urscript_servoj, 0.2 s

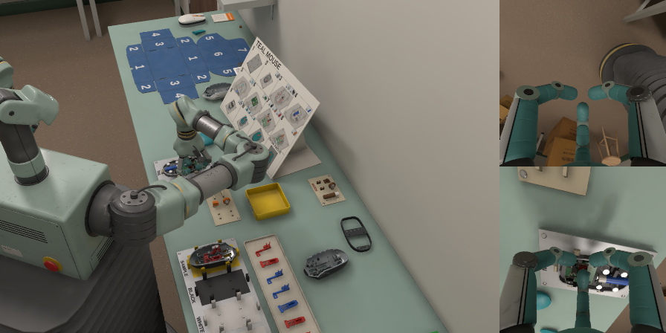R joints 76 30 -82 99 -141 114 102, 503 -132 27, 2 -2 -100, -31 95 -3, 21, tips 0 -19 133, 16 9 132, -16 10 133. L joints 113 75 -110 123 -119 107 -61, 372 382 133, 0 0 -100, 28 -96 0, 18, tips 0 17 133, 14 -9 133, -15 -9 132. Torso joints 312. Base. Camera -545 -657 1175, 68 21 -70, 31 -95 1
servoj([1.3233, 0.5214, -1.4367, 1.7203, -2.4649, 1.9869, 1.7766]) # right
rq_move(218) # right
set_thumb([0.000, -0.019, 0.133]) # right
set_index([0.016, 0.009, 0.132]) # right
set_middle([-0.016, 0.010, 0.133]) # right
servoj([1.9657, 1.3153, -1.9151, 2.1454, -2.0705, 1.8750, -1.0729]) # left
rq_move(223) # left
set_thumb([0.000, 0.017, 0.133]) # left
set_index([0.014, -0.009, 0.133]) # left
set_middle([-0.015, -0.009, 0.132]) # left
set_torso([0.312])
set_base([0.000, 0.000, 0.0000])

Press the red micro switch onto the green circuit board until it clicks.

servoj([1.3228, 0.5110, -1.4407, 1.7047, -2.4656, 1.9843, 1.7721]) # right
rq_move(203) # right
set_middle([-0.026, 0.015, 0.139]) # right
servoj([1.9655, 1.3149, -1.9153, 2.1437, -2.0701, 1.8745, -1.0740]) # left
rq_move(222) # left
set_index([0.015, -0.009, 0.133]) # left
set_middle([-0.015, -0.009, 0.133]) # left
set_base([0.000, 0.000, 0.0002])
